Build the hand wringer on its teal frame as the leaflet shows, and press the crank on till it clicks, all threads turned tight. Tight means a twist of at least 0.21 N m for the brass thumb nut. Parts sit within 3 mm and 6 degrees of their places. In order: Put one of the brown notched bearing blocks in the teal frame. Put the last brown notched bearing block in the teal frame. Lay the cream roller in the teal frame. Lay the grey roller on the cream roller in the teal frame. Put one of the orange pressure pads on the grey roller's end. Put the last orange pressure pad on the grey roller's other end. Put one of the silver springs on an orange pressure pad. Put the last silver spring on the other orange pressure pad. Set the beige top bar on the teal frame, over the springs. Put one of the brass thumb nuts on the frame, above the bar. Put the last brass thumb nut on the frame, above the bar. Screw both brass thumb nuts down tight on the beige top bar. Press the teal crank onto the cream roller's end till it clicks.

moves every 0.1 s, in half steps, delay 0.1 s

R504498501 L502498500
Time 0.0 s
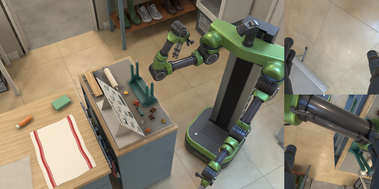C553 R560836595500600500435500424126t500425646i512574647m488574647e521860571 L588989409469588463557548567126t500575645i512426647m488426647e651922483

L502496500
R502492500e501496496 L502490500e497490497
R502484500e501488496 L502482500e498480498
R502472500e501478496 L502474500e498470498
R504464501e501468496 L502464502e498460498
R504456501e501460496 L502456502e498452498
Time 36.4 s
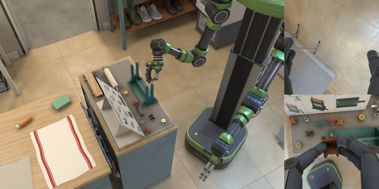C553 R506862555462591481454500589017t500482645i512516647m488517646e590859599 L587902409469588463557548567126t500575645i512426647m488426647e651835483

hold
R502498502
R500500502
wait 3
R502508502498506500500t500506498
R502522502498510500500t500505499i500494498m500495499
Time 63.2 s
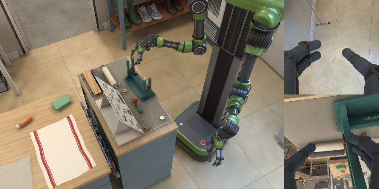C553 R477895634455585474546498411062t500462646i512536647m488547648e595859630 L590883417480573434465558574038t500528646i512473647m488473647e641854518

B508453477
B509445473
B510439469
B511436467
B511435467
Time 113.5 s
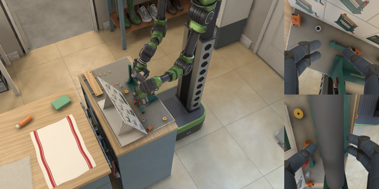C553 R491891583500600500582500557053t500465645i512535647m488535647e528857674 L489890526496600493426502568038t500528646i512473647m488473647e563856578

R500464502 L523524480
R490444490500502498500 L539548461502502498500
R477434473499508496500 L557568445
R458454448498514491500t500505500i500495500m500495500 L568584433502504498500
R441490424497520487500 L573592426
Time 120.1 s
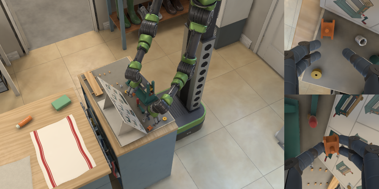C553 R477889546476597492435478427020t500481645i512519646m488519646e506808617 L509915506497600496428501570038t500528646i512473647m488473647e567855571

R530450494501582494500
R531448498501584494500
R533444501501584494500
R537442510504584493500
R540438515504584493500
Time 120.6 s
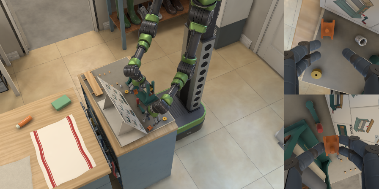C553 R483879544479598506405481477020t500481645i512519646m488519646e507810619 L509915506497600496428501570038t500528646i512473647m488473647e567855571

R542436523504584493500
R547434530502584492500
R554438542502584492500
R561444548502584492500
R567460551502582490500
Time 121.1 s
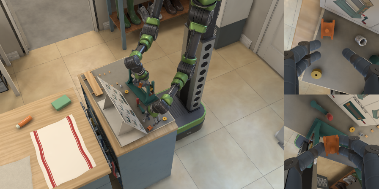C553 R492867549491598517407485534020t500481645i512519646m488519646e509823626 L509915506497600496428501570038t500528646i512473647m488473647e567855571

R571476550502580490500
R566496545502570492500
R556506535501558494500
R538508523501536496500
hold
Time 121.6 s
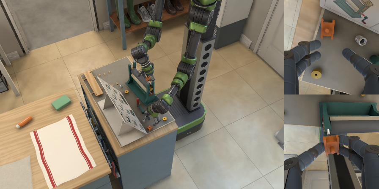C553 R505862558506598519437489577020t500481645i512519646m488519646e515837638 L509915506497600496428501570038t500528646i512473647m488473647e567855571

hold
R501500504
hold
hold
hold
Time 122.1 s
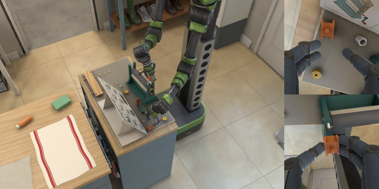C553 R507863559509598518443490582020t500481645i512519646m488519646e517839640 L509915506497600496428501570038t500528646i512473647m488473647e567855571

R501510504
R501520504
R500534502498500502500
R500542502
R500546502
R501546504
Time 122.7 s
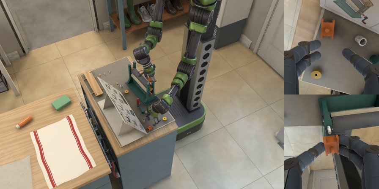C553 R507868559508598518443490582020t500481645i512519646m488519646e517840641 L509915506497600496428501570038t500528646i512473647m488473647e567855571

R501546504496500499500
R501546504495500497500
R501546504
R499546504
R502538502500500502500
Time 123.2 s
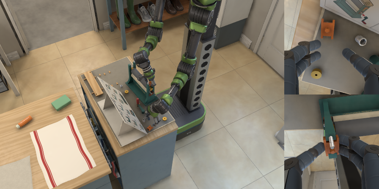C553 R507878559509598516443492582020t500481645i512519646m488519646e518843645 L509915506497600496428501570038t500528646i512473647m488473647e567855571

R502528502503500503500
R502516502
hold
hold
hold
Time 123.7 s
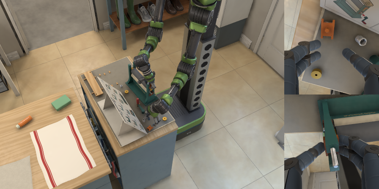C553 R507884559508598517443491582020t500481645i512519646m488519646e518843645 L509915506497600496428501570038t500528646i512473647m488473647e567855571

Rt500507498i500494498m500494499
Rt500502499i500498499m500498499
Rt500499500i500501500m500501500
Rt500498500i500502500m500502500
Rt500497500i500503500m500503500
Ri500503500m500503500
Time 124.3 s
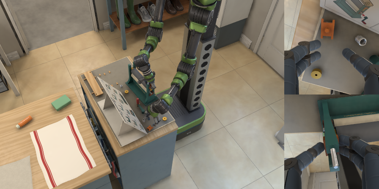C553 R507884559508598517443491582024t500479645i512520646m488520646e518843645 L509915506497600496428501570038t500528646i512473647m488473647e567855571

Rt500498500
Rt500498500i500502500
R502494502m500501500 L500496500
R502478502 L493492486502500498500
R501456504 L486488470505500497500
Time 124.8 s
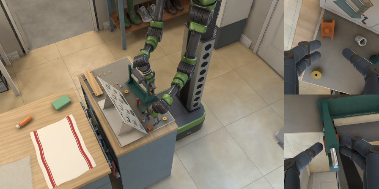C553 R507883559508598517443491582031t500476645i512523646m488523646e518843645 L509915506497600496428501570038t500528646i512473647m488473647e567855571

R495434515 L480484459505500495500
R487424530500504500500 L479484457505500495500
R468430554500508500500 L484488470
R447446577498512500500
R421470590498516500500 L498494498
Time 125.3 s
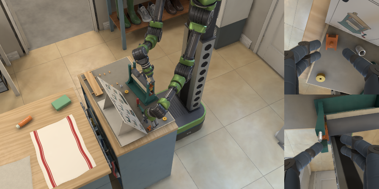C553 R504871564509598516445491583031t500475645i512524646m488524646e517843646 L505913498500600500428500570038t500528646i512473647m488473647e562850561

R401490591498518500500
R384508583498520502500
R375518576500522502500
R370526570500522502500
R371530566499522504500
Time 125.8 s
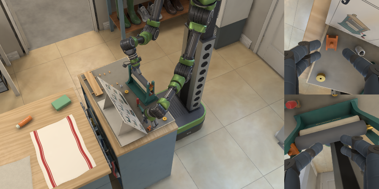C553 R482870580510599513457493590031t500475645i512524646m488524646e511848656 L505913498500600500428500570038t500528646i512473647m488473647e561849560

R371534568497522503500
R374538571497524503500
R375542576497524503500
R379544578497524505500
R381546579497524505500
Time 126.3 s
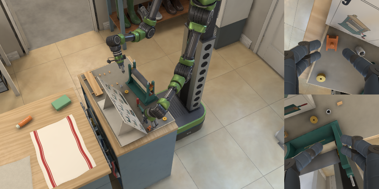C553 R456878594511599510473494596031t500475645i512524646m488524646e503849664 L505913498500600500428500570038t500528646i512473647m488473647e562849560

R383546579497524505500
R385546580497524503500
R389546580497524503500
R405540572499522504500
R424532559499518504500
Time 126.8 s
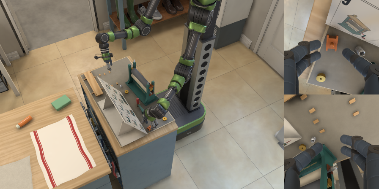C553 R432888610510599506490495599031t500475645i512524646m488524646e496848671 L505913498500600500428500570038t500528646i512473647m488473647e562849560

R451518539
hold
R494502509 L502498502
R501500504500500502500
R502500502
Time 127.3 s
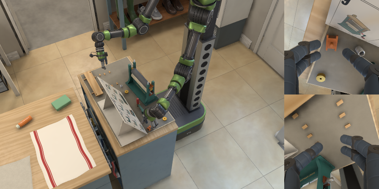C553 R423891616509599505496495600031t500475645i512524646m488524646e492847673 L505913498500600500428500570038t500528646i512473647m488473647e562849560

hold
L502506502
R502498502 L500518502
L502530502
L502540502
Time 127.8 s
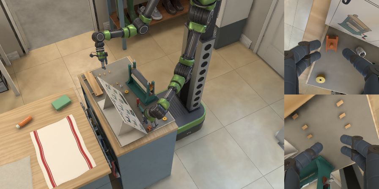C553 R423892616509599505496495600031t500475645i512524646m488524646e492847673 L505914498500600500428500570038t500528646i512473647m488473647e561849560

L502544502
L502540502
L502528502
hold
hold
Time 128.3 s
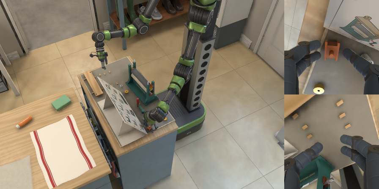C553 R423891616509599505496495600031t500475645i512524646m488524646e492847674 L505922498500600500428500570038t500528646i512473647m488473647e561848559

L502500502
Lt500494500i500506500m500505500
hold
Lt500494500i500506500m500505500
Lt500494500i500506500m500505500
Lt500494500i500506500m500505500
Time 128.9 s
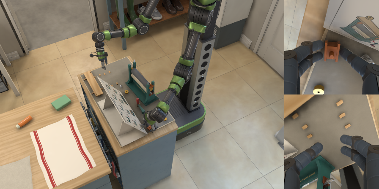C553 R423891616509599505496495600031t500475645i512524646m488524646e492847674 L505923498500600500428500570028t500523646i512478647m488478647e561848559

Lt500494500i500506500m500505500
Lt500497499i500503499m500502499
L501498504502500500500t500493497i500505498m500504498
Lt500489495i500508496m500508497
L502498502t500489495i500510496
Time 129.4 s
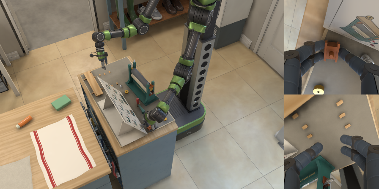C553 R423891616509599505496495600031t500475645i512524646m488524646e492847674 L505923498500600500428500570021t500519646i512481647m488480647e561848559

L502490502t500490496m500509497
L499474504
L494452517498502500500
L488434536
L481424561500504500500
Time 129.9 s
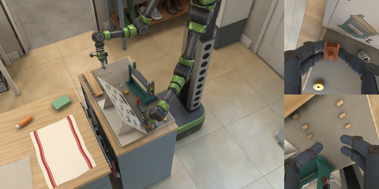C553 R423891616509599505496495600031t500475645i512524646m488524646e492847674 L504919499500600500429500570020t500518645i512481647m488481646e561849560

L471422588500506500500
L462424609
L458428620500508500500
L457430626502508500500
L456432628502508500500
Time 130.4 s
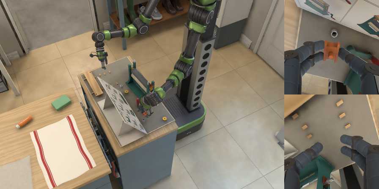C553 R423891616509599505496495600031t500475645i512524646m488524646e492847673 L497903518500600499432501573020t500518645i512481647m488481646e563854572

L458432628502508498500
L458434628
L460434630502506500500
L462436631502508500500
L464436631
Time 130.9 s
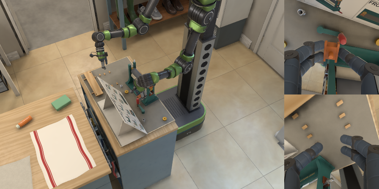C553 R423892616509599505496495600031t500475645i512524646m488524646e492847673 L488890545501600500435501576020t500518645i512481647m488481646e564857582

L466436632500508500500
L469436635
L471438635502506500500
L473438635502506500500
L475440634502506502500
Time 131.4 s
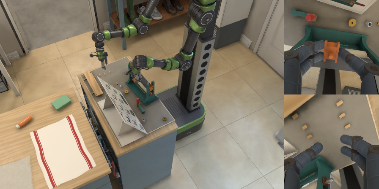C553 R423892616509599505496495600031t500475645i512524646m488524646e492847673 L481877572501600499439501579020t500518645i512481647m488481646e563858589

L475442634502506502500
L477446634502506502500
L481452627502506500500
L485462609
L491474580
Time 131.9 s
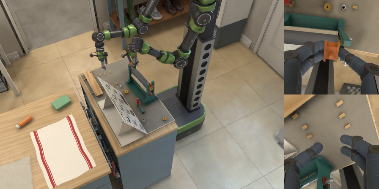C553 R423892616509599505496495600031t500475645i512524646m488524646e492847673 L476866599500600500442500582020t500518645i512481647m488481646e559857595

L496486546502502500500
hold
hold
hold
hold
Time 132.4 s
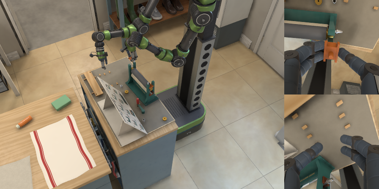C553 R423892616509599505496496600031t500475645i512524646m488524646e492847673 L475863607500600500443500582020t500518645i512481647m488481646e556856597

hold
hold
L502498498
L504500499
hold
L504500499
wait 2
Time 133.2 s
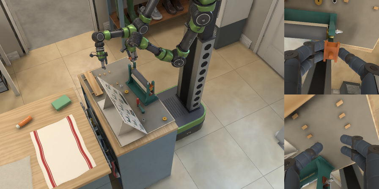C553 R423892616509599505496496600031t500475645i512524646m488524646e492847673 L475864607500600500443500582020t500518645i512481647m488481646e556856597

L502498500
L502500500
L502508500498498500500
L502520500497498497500
L502534502495498497500
L502542502497498497500
L502546500
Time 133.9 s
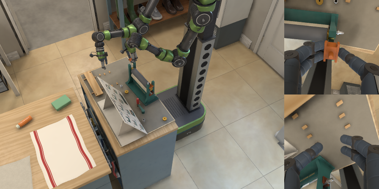C553 R423892616509599505496496600031t500475645i512524646m488524646e492847673 L475867607501600499442502582020t500518645i512481647m488481646e557856597

L502544500
L502546500502500500500
L502546500503500503500t500491498m500509497
L502548498
L502544498
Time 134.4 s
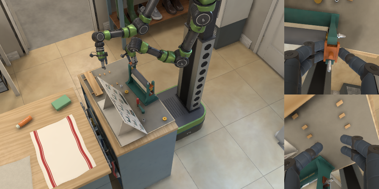C553 R423892616509599505496496600031t500475645i512524646m488524646e492847673 L475877607502600499442502581020t500519645i512481647m488481646e561858597

L502538500
L502528500496500499500
L502516500
hold
L502502500
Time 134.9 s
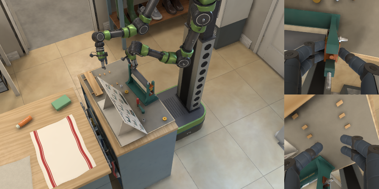C553 R423892616509599505496496600031t500475645i512524646m488524646e492847673 L475883607502600498442502581021t500519646i512482646m488481646e565858598

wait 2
Lt500495498i500505499m500504499
L502498500500500498500t500499500i500501500m500501500
Lt500502500i500498500m500498500
Lt500503500i500497500m500497500
Lt500504500i500496500m500496500
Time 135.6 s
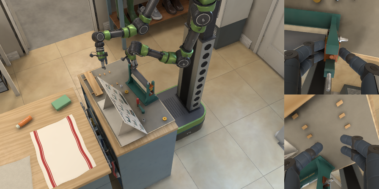C553 R423892616509599505496496600031t500475645i512524646m488524646e492847673 L475884607502600498442503581024t500521646i512480647m488479646e564858598

hold
Lt500503500m500499500
L502500500
Lm500499500
hold
L502488500
L502468500
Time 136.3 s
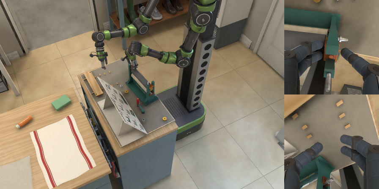C553 R423892616509599505496496600031t500475645i512524646m488524646e492847673 L475884607503600498442503581032t500525646i512476647m488476647e564858598

L503446495
L506430481500498502500
L511434457500496500500
L516450428502494500500
L521476400502492500500
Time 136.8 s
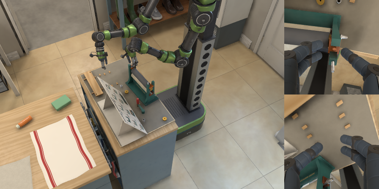C553 R423892616509599505496496600031t500475645i512524646m488524646e492847673 L475874604502600498441503581032t500525646i512476647m488476647e561858597

L524504378502490500500
L526528369500490500500
L525542364500490500500
L525552366500490500500
L524558368500488500500
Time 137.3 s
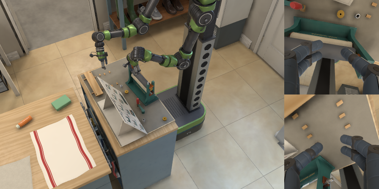C553 R423891616509599505496496600031t500475645i512524646m488524646e492847673 L479875580502600500436501577032t500525646i512476647m488476647e563858591

L526562371498488500500
L528564371498488500500
L529566373498490500500
L531568376498488502500
L533570376498488502500
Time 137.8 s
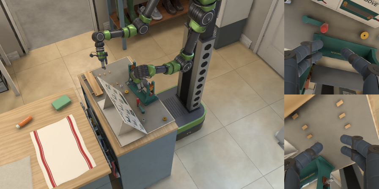C553 R423892616509599505496496600031t500475645i512524646m488524646e492847673 L484888553502600500430501572032t500525646i512476647m488476647e564857586

L534570378500488502500
L534570378500488502500
L535572383500488502500
L533568395498488502500
L529560412498490502500
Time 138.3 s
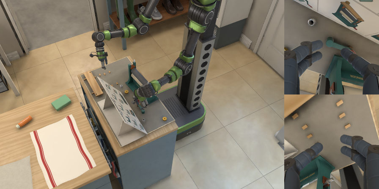C553 R423891616509599505496496600031t500475645i512524646m488524646e492847673 L490903527501600501424500565032t500525646i512476647m488476647e563856577

L520544437
L513524466
L505508487498498500500
hold
hold
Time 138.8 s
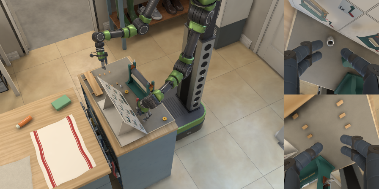C553 R423891616509599505496495600031t500475645i512524646m488524646e492847674 L494911515500600501422500562032t500525646i512476647m488476647e562854571

L502498502
hold
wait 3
L501498504
hold
hold
